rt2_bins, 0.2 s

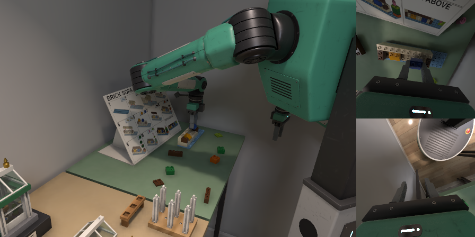R 350 -197 83, -1 0 -100, -51 86 0, 50. L 574 133 76, -1 -1 -100, 71 -70 0, 31. Base. Camera -521 694 608, 85 -37 -38, -37 -93 7

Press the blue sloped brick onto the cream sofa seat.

0 128 128 128 128 128 128 140 127 128 119 128 128 128 207 128 128 128
